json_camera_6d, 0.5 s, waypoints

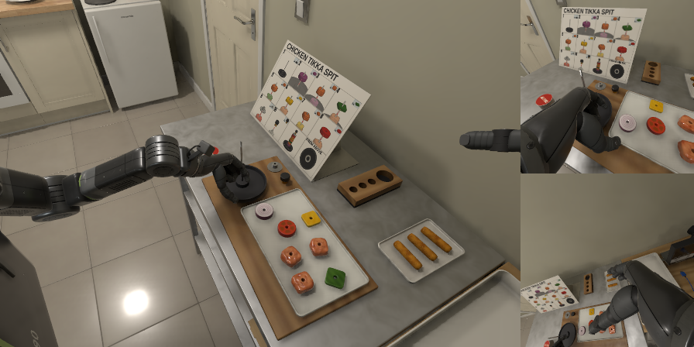R 237 -19 271, -27 -13 95, 95 15 29, 96, tips 15 -12 123, 21 106 124, 4 106 125, -13 107 122, -28 104 102. L -51 37 782, 53 73 42, -37 65 -67, 41, tips 15 -8 124, 15 -85 126, 6 -43 74, -10 -40 66, -21 -39 59. Camera 675, 2 -72 -70
{"right": {"position": [0.237, -0.019, 0.271], "rotation": [0.177, -0.980, -0.088, 0.947, 0.146, 0.285], "gripper": 0.096, "thumb": [0.015, -0.012, 0.123], "index": [0.021, 0.106, 0.124], "middle": [0.004, 0.106, 0.125], "ring": [-0.013, 0.107, 0.122], "little": [-0.028, 0.104, 0.102]}, "left": {"position": [-0.051, 0.037, 0.782], "rotation": [0.762, -0.205, -0.614, -0.366, 0.647, -0.669], "gripper": 0.041, "thumb": [0.015, -0.008, 0.124], "index": [0.015, -0.085, 0.126], "middle": [0.006, -0.043, 0.074], "ring": [-0.010, -0.040, 0.066], "little": [-0.021, -0.039, 0.059]}}

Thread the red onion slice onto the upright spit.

{"right": {"position": [0.237, -0.019, 0.270], "rotation": [0.176, -0.980, -0.090, 0.948, 0.144, 0.285], "gripper": 0.096, "thumb": [0.015, -0.012, 0.123], "index": [0.021, 0.106, 0.124], "middle": [0.004, 0.106, 0.125], "ring": [-0.013, 0.107, 0.122], "little": [-0.028, 0.104, 0.102]}, "left": {"position": [-0.020, 0.057, 0.799], "rotation": [0.762, -0.205, -0.614, -0.364, 0.649, -0.668], "gripper": 0.042, "thumb": [0.015, -0.007, 0.124], "index": [0.015, -0.086, 0.126], "middle": [0.006, -0.043, 0.074], "ring": [-0.010, -0.040, 0.066], "little": [-0.021, -0.039, 0.059]}}
